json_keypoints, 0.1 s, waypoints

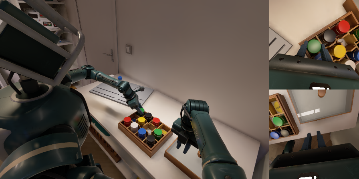R 469 -223 1011, 0 0 -100, 26 -97 0, 20. L 497 143 921, 46 -26 -85, -49 -87 0, 43. Base. Camera 127 -414 1500, 42 74 -53, 88 -48 2
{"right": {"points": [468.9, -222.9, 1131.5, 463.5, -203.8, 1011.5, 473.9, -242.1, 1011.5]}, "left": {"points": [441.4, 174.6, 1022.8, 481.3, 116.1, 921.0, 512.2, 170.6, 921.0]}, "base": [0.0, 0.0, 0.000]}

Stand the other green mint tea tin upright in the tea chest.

{"right": {"points": [468.7, -222.8, 1131.7, 463.7, -203.8, 1011.7, 473.8, -242.2, 1011.8]}, "left": {"points": [441.6, 173.5, 1023.6, 483.1, 120.0, 921.0, 508.7, 166.0, 920.9]}, "base": [-0.6, 0.4, 0.000]}
